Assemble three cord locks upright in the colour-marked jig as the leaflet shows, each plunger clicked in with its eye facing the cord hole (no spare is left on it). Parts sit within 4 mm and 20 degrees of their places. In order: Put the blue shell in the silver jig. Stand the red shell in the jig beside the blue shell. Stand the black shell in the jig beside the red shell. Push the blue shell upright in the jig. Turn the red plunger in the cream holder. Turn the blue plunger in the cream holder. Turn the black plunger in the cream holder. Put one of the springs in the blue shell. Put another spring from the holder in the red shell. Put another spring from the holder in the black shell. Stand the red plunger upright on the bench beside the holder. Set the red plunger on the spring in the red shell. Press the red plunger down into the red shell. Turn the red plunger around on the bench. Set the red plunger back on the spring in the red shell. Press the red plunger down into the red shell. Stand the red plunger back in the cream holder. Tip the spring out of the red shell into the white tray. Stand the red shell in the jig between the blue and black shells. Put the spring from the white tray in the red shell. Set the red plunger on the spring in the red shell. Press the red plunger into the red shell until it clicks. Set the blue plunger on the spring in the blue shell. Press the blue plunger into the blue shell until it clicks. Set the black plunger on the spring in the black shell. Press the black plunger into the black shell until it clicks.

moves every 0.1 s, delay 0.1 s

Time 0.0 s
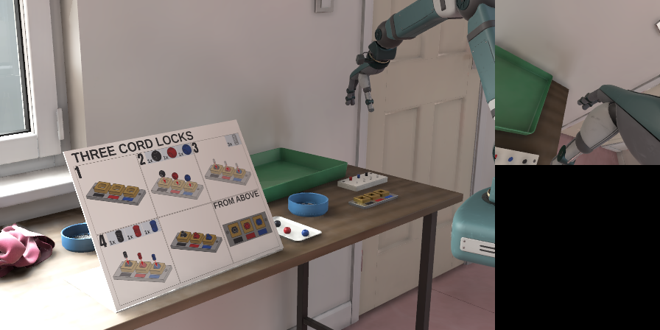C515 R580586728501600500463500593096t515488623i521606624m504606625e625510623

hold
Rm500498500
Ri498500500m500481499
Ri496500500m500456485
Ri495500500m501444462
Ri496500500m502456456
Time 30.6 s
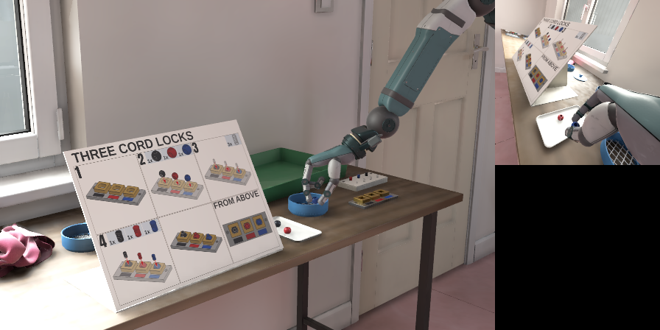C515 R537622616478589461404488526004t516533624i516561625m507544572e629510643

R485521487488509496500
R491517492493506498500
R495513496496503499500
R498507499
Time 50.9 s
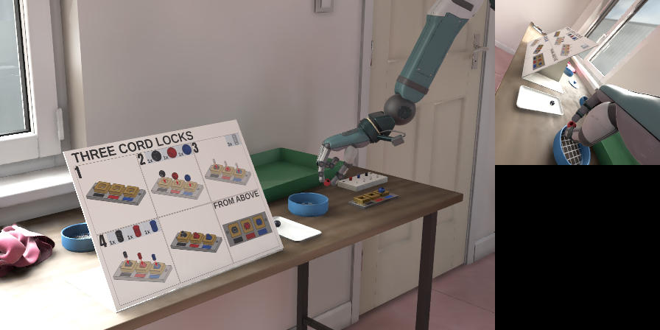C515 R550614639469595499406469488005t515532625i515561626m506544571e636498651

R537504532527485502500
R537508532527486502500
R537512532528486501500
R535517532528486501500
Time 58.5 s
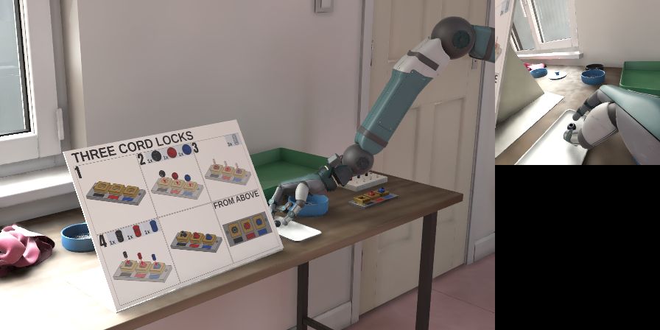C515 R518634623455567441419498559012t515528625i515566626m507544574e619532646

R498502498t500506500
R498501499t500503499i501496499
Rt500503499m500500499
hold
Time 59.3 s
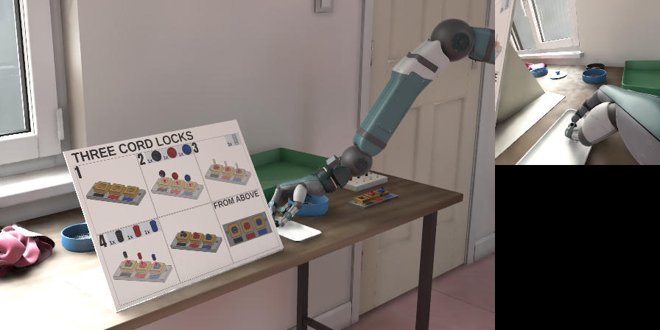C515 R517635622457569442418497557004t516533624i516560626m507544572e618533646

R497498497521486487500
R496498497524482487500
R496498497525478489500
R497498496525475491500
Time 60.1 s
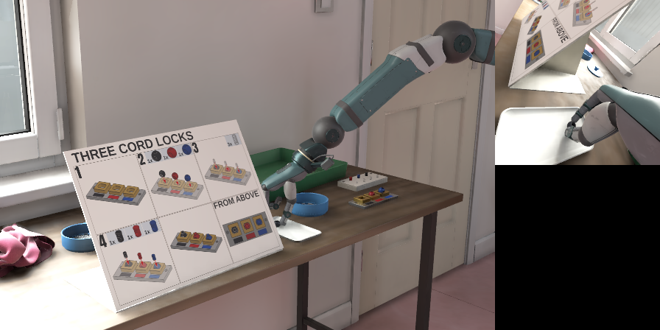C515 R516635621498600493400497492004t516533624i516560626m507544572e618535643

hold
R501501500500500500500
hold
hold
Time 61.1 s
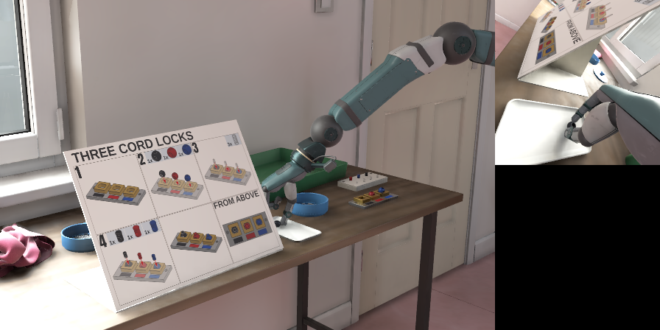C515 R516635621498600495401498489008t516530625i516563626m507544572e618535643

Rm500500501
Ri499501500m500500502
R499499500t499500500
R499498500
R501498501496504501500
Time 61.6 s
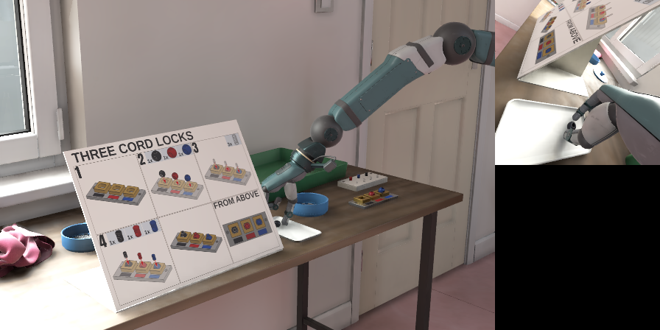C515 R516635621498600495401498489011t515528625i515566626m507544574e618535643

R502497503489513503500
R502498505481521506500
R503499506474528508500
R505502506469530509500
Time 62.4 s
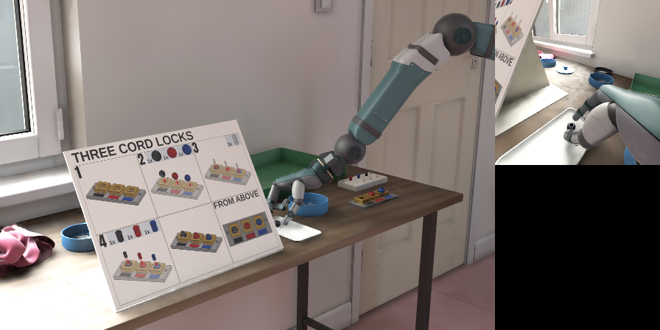C515 R518635623462575446416496553011t515528625i515566626m507544574e619531646

R501503501493505502500
hold
hold
R499501499t500505500i500494500
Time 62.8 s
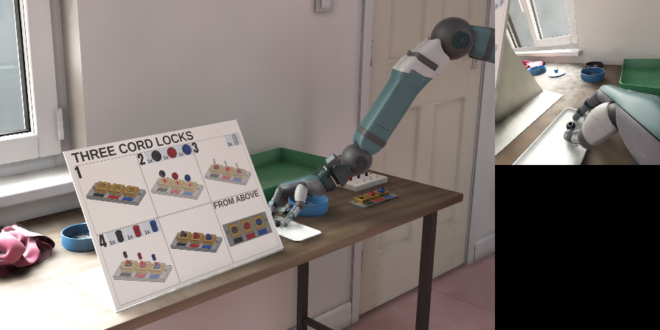C515 R518636623457568441420500559011t515528625i515566626m507544574e619533646

R498502498t500503499i500496499
R498501498500500500500t500505500i500495500
Rt500502499i501497499
Rm500500499
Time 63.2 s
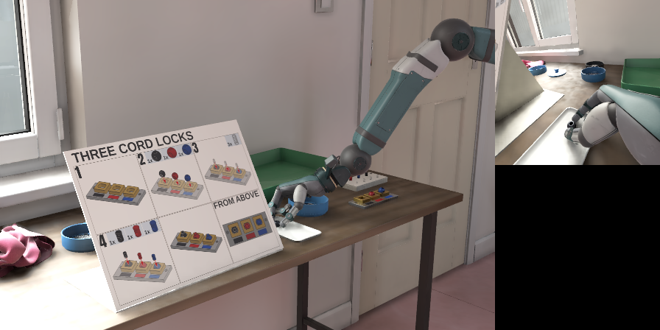C515 R517636623457568441419500559006t515532624i515562626m507544574e618533646

Rt500502499i501497499
Rt500502500m500500498
Ri500498500
hold
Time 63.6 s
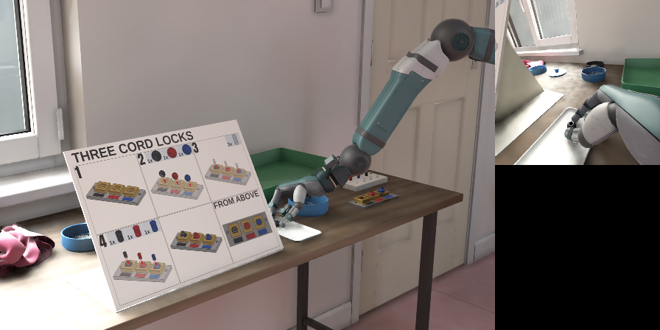C515 R517636623457568441419500559006t516532624i516561625m507544573e618533646

hold
R503490502502499500500
R506480504506497501500
R513473509514492502500
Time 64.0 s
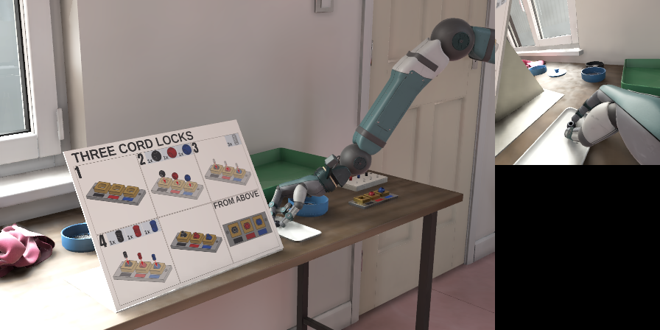C515 R517635623457569441419500559006t515532625i516561626m507544572e619532646

R521473514521488502500
R526474517525485502500
R528477517527484502500
R530481518527484502500
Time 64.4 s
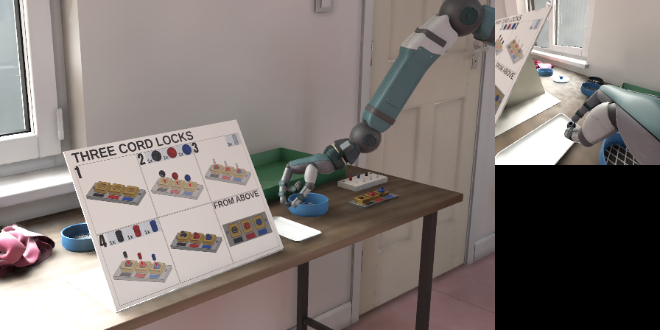C515 R527623630463583459410480539006t515532625i516561626m507544572e626513649

R531486518527484502500
R532491519527484502500m500500501
R533494519527484501500
R534497520527484501500
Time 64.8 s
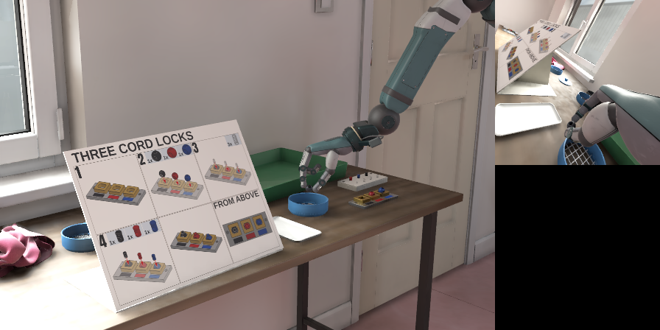C515 R539618638466593483406468511006t515532625i516561626m507544572e631505652

R534500521527484501500
R534504521527485500500
R534506521527485500500
R534509521527484500500
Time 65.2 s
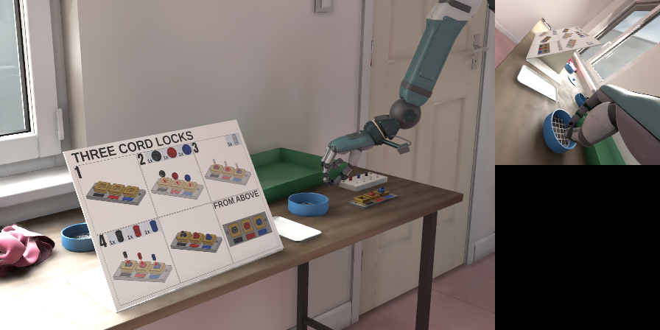C515 R553618648465593512408468477006t515532625i516561626m507544573e636498654

R533512521527485500500
R530515519525486499500
R527517517523487499500
R523517515519489499500
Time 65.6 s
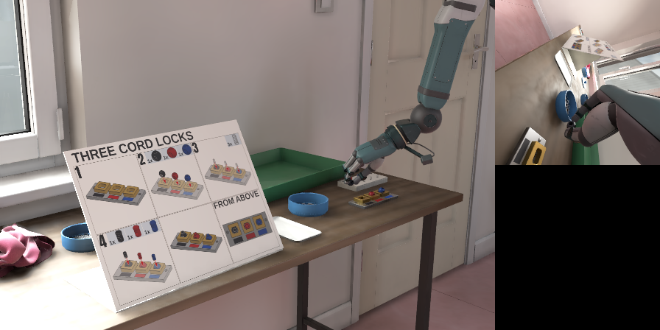C515 R568623659458581541418485444006t515532625i516561626m507544573e636498657

R518516512515492500500
R511515508509495500500
R506513504504498500500
R502508502
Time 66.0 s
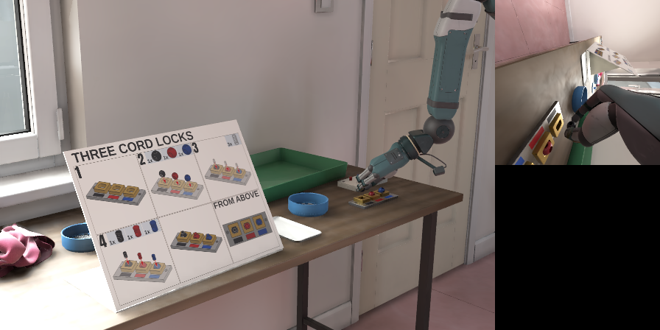C515 R575629663453572550425497434006t515532625i516561626m507544573e632503658

hold
R500500500500500499500
hold
hold
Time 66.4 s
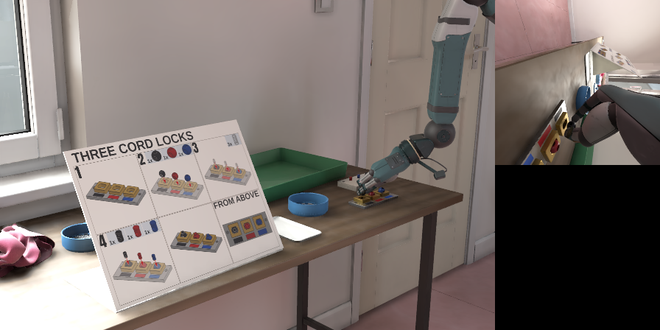C515 R575631664453572551425497434006t515532625i516561626m507544573e632503658

R500503500
R500506500
R499505500
hold
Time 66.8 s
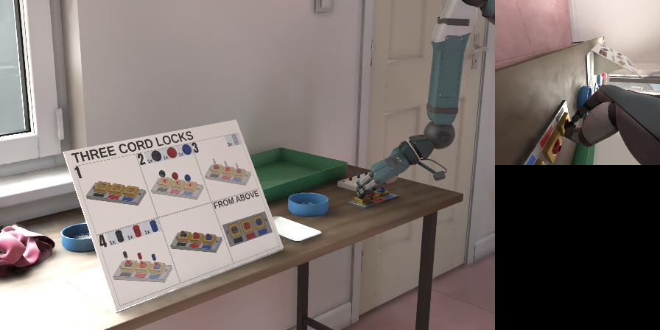C515 R575632663453572551425497434006t515532625i516561626m507544573e631505658

R500500500
hold
hold
hold
R501500500
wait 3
Rt500501500i500499500
Rt499500500i500499500
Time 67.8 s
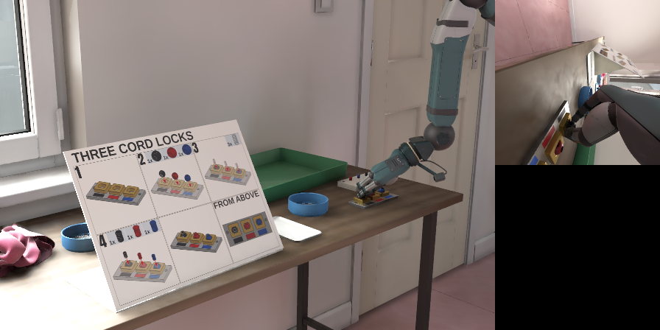C515 R575632663453572551425497434006t515532625i516561626m507544573e630505658

Rt500498500i500502500
Rt500496500i500504500
Rt501495500i500505500
Rt500498500
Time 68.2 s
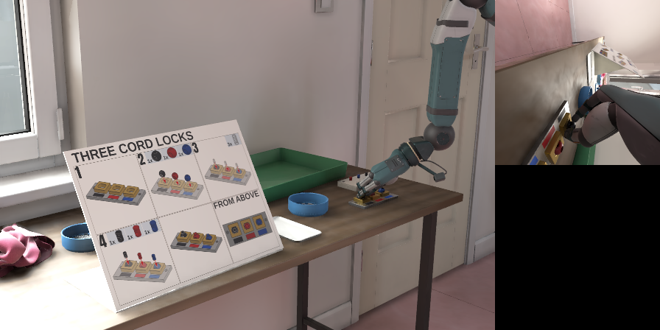C515 R575632663453572551425497434009t515529625i516563626m507544573e630505658

Rm500500501
hold
R500499500
R500497500
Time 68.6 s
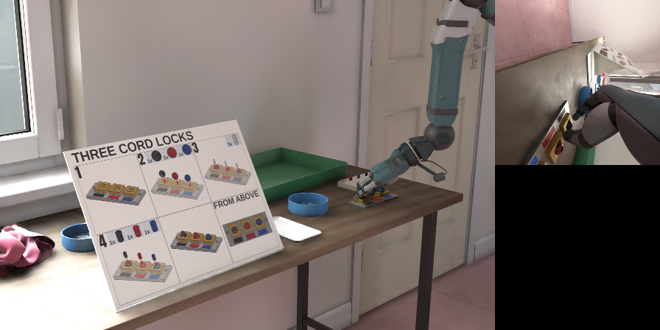C515 R575632663453572551425497434012t515528625i516566626m507544574e631505658

R500495500
R500493500
R501491501498501501500
R503488503496504502500
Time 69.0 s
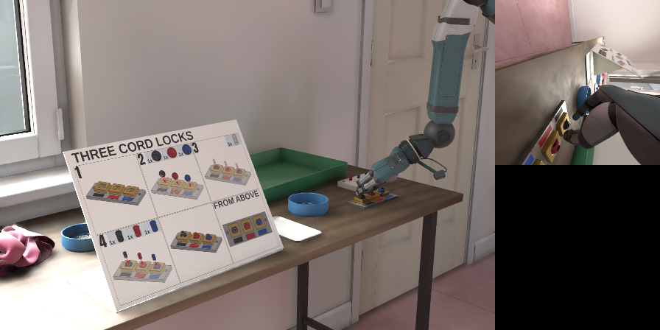C515 R575630663453572550425497434012t515528625i516566626m507544574e632502658

R505487507490509503500
R508488511484514504500
R511490514479518506500
R513493515477519507500
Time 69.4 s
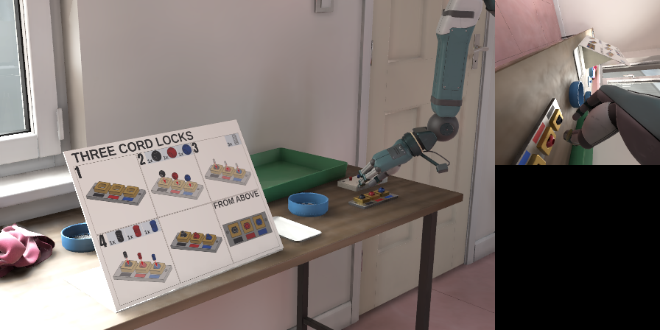C515 R577626666456577546418486445012t515528625i516566626m507544574e635499660

R514496516477519508500
R513499515479517508500
R512501514482515507500
R510502512485512505500
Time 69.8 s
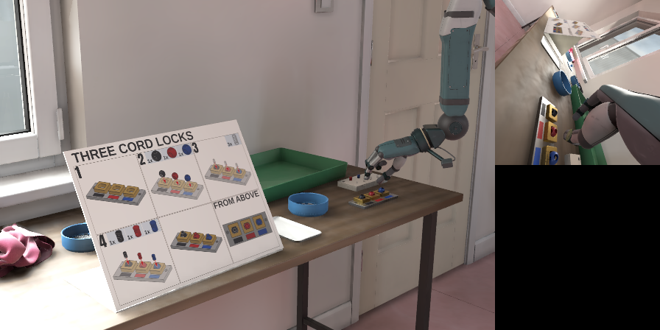C515 R583624672457586528410461481012t515528625i516566626m507544574e634500666

R507502509489509504500
R505502506493506503500
R503501504496503502500
hold
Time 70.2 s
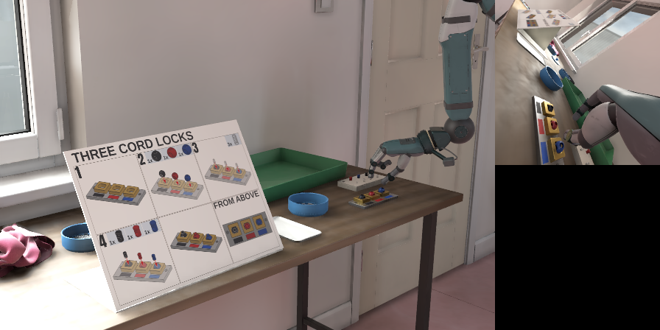C515 R586625675456587520411455498012t515528625i516566626m507544574e633502669

hold
R500500500
hold
Rt504502500i499502500m499500501
Rt528515497i499525500m499502517
Rt547533484i503552491m497527545
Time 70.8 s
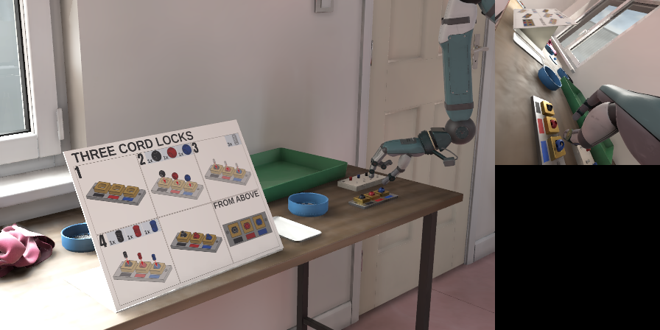C515 R586625675455587520411455499012t517529625i515567626m506544575e633503669

Rt547550468i505564479m496578545
Rt522558456i510552473m498600517
Rt497549461i509530478m501586485
Rt486531474i507513488m502544476
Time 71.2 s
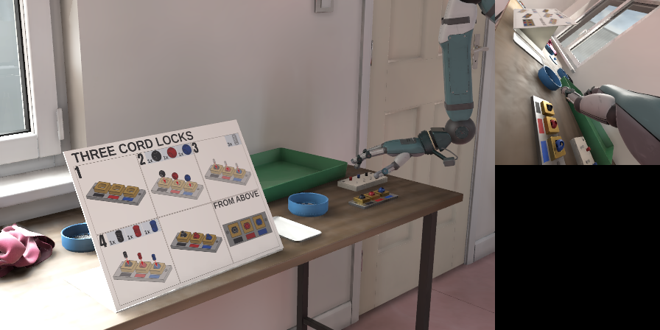C515 R586625675455587520411455499033t567590584i523638603m503638615e633503669

Rt494512489i502501500m501511491
Rt496496504i494478518m500482512
Rt495479513i491445529m499432520
Rt483464514i492419523m501401489
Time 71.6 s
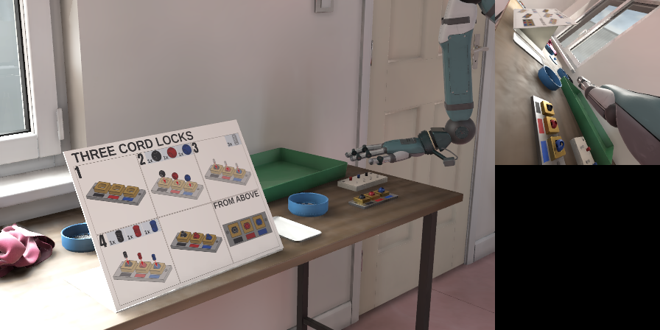C515 R586625675455587520411455499020t558600577i523631610m504641613e633503669

Rt471454504i497430509m502417460
Rt471461495i500457499m503456451
Rt480474494i501485497
Rt489489495i500497499
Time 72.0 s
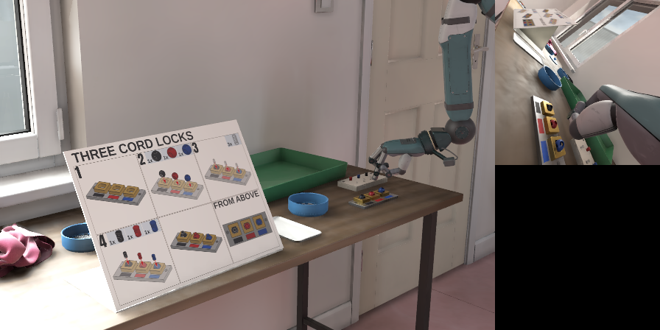C515 R586625675455587520411455499000t530553584i517554626m506545580e633503669

Rt496496498i500498500m500499497
R502499502498501501500t497497498i500495499
R506497504495504502500t498497499i500496499
R509501505492506503500i500496499
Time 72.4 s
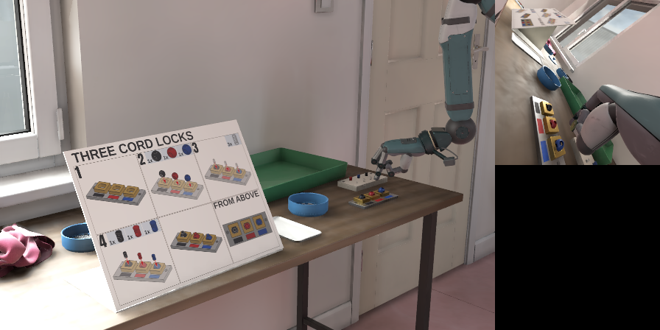C515 R587624676455587518412454503000t522545580i517549625m506544575e633503670

R510510505489508505500
R508516505490507505500
R504515503494504503500
R502511502497502501500
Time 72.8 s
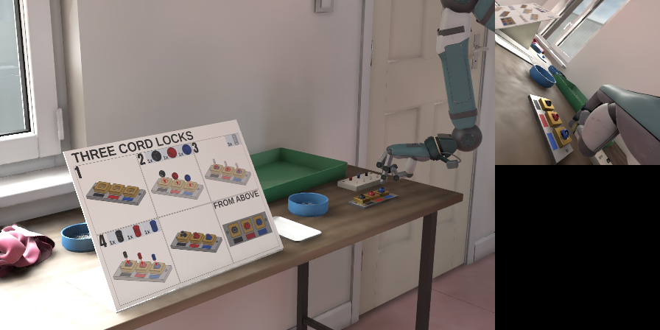C515 R590628677451587511415450517000t521544580i517548625m506544575e630508672

R501507501
R500503501
R499501501
R498501502
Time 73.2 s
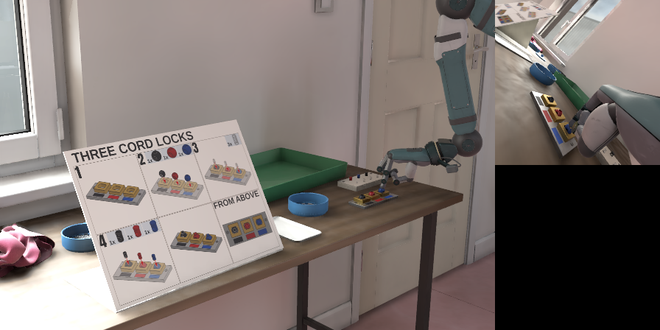C515 R590631677451586510415450518000t521544580i517549625m506544575e627512673

R498501502
R499501502500500500500
R499502502
R499502501500500500500
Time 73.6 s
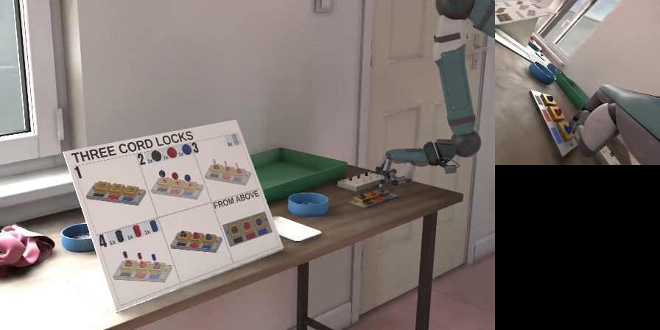C515 R589632678451586511416450519000t521544580i517548625m506544575e627513674

R499501501
hold
hold
R500499500
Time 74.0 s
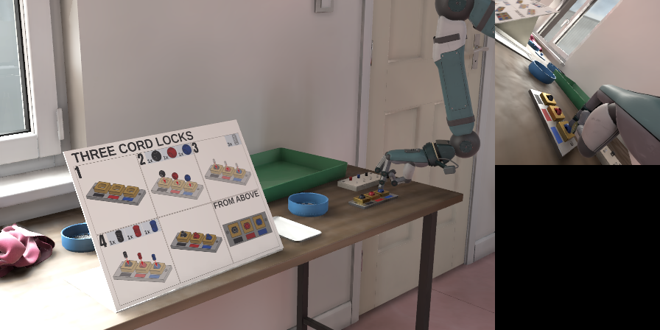C515 R589632678451586511416450519000t521544580i517548625m506544575e627513674

R500498500
R500496500
R500494500
R500495500
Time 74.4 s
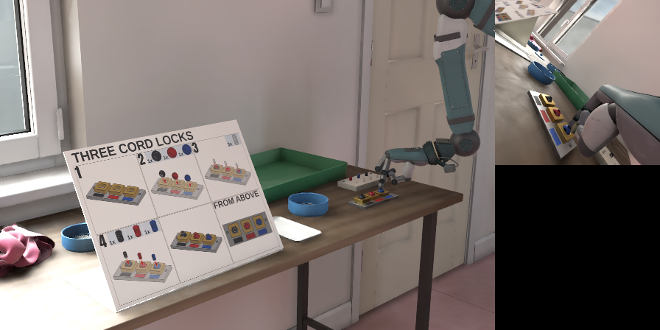C515 R589631678451587511416450519000t521544580i517548625m506544575e628512674

R500497500
hold
hold
hold
R497496504499501496500
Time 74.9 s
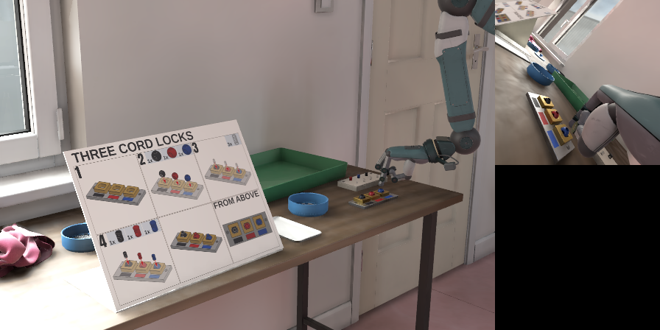C515 R589629678451587511416450519000t521544580i517548625m506544575e629510673

R494493509498502492500
R489492516497503486500
R484494523495504482500
R483495525494505480500
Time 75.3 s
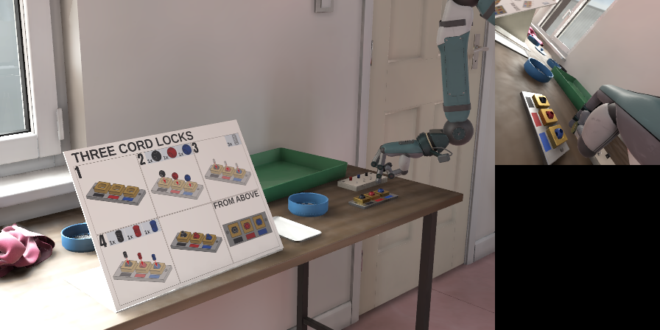C515 R586627683465593509410464523000t521544580i517548625m506544574e637499674

R485496525494505481500
R487497522495504484500
R490498517496503488500
R493499512498502491500
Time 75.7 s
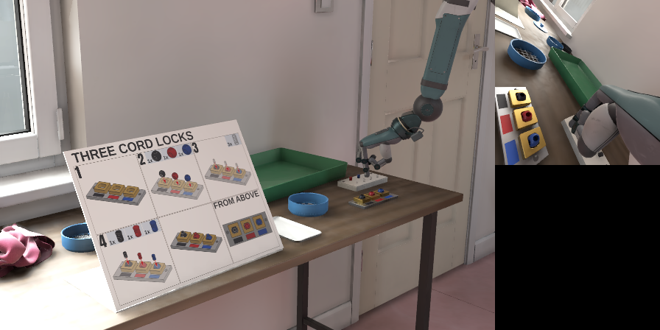C515 R581626691487599504406487530000t521544580i517548625m506544574e642494676

R496499508499501494500
hold
R499500502
R500500501500500500500
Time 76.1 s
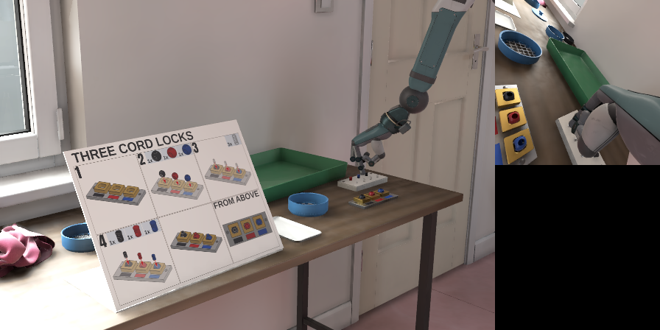C515 R579626695496600501405496532000t521544580i517548625m506544574e643494677

hold
hold
Rt500500508i499508502
Rt498492529i498527504
Rt496467543i498541503
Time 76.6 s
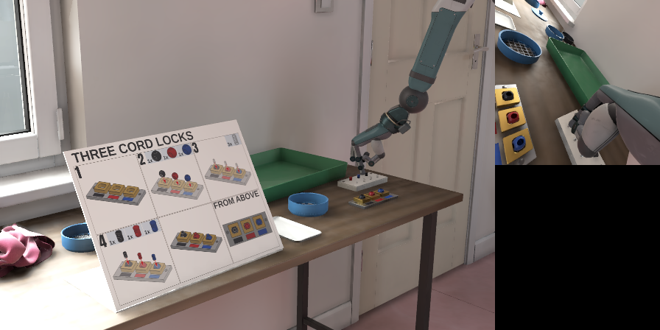C515 R579626695496600501405496532000t521544581i517549625m506544574e643494677

Rt495449535i499549497
Rt496453517i500535495
Rt498470502
Rt499487498
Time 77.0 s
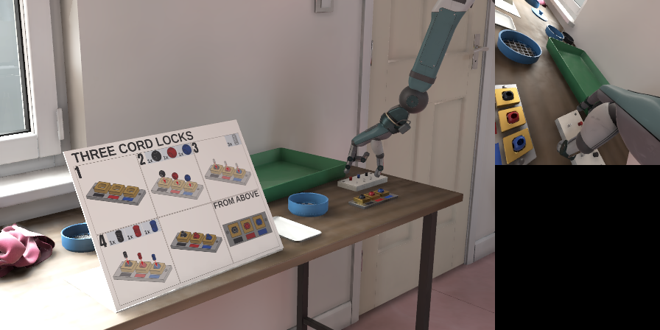C515 R579626695496600501405496532060t516497625i515600625m506544574e643494677

Rt499494499
Rt500498499
hold
Rt500503501i500498501
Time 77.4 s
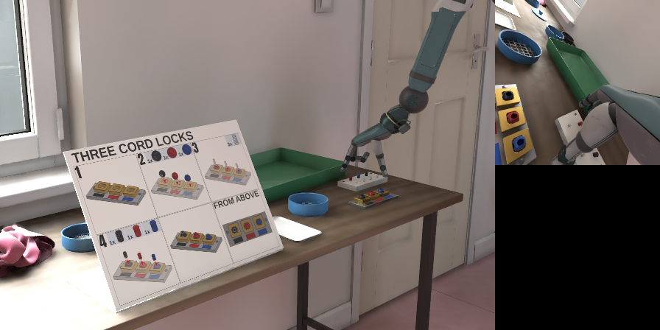C515 R579626695496600501405496532071t515488623i515604624m506544575e643494677

R499500501t500514502i500487501
R498499504500501500500t500514501
R497498506t500511500i500488500
R496497508500501500500t500508499i500489500
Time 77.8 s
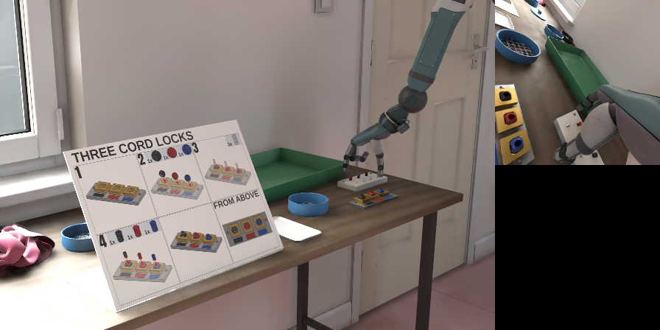C515 R578626696497600501406496533050t515502625i515591625m506544574e643494678

R495497510500502500500t500512500i500488500
R494499511t500513500i500488500
R494502511500502500500t500512500i500489500
R495503510t500510500i500488500
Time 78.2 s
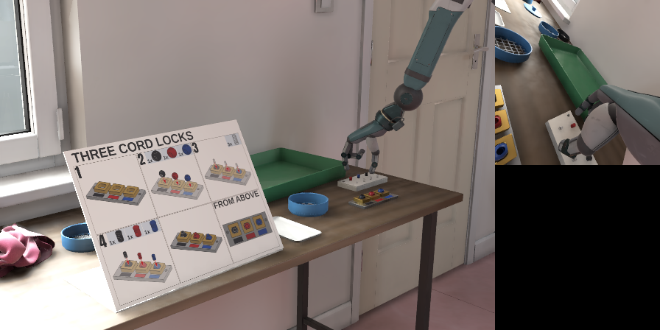C515 R576625701497600501407496535031t515515624i515577625m506544574e642495679

R496504509500501500500t500509500i500488500
R496505508500501500500t500509500i500488500
R496505507500501500500t500510500i500494500
R498505505500501500500i500497500
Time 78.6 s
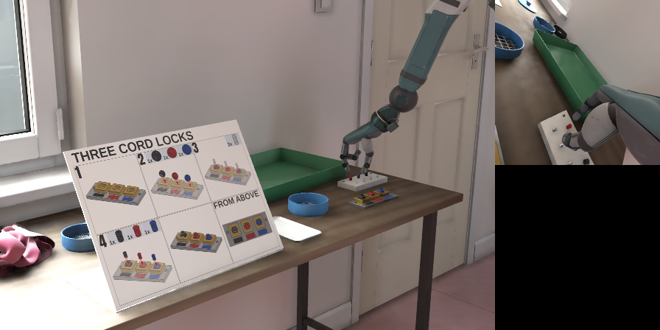C515 R574627704497600501407497537014t515525625i515564626m506543574e641497681

R498505504t500506499i501492498m500500499
R498504504t500504500i500498500m500500499
R498503504500501500500t501506498i501492498
R499503503t501515495i502486495m500500497
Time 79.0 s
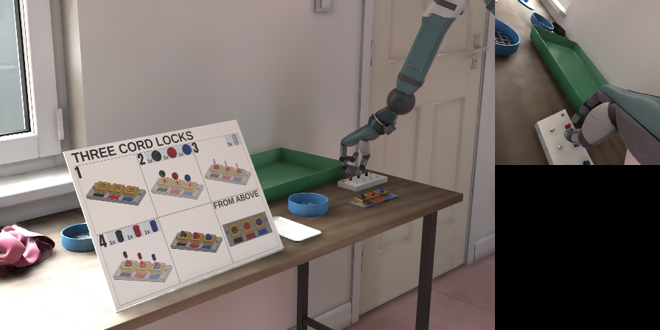C515 R573629706497600501408497538005t515532624i516560625m506544574e640499682

Rt500504499i500496499m500500501
Rt500508498i501494498m500500498
Rt500494502i499508502m500500502
Rt500494502i499509502
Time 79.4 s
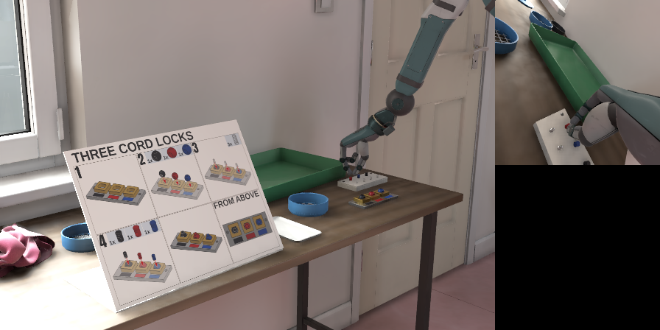C515 R573630706497600501408497538000t516539622i517553623m506544572e639499683

Rt499493502
R499502500
R498505499
R498507499
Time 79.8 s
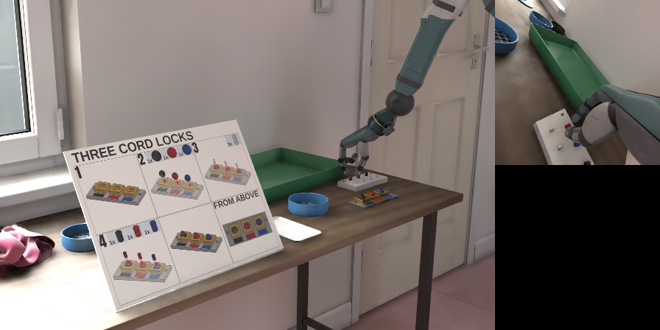C515 R573630706497600501408497538005t515532624i516561625m506544574e639500683

R499507500
R500505500
hold
hold
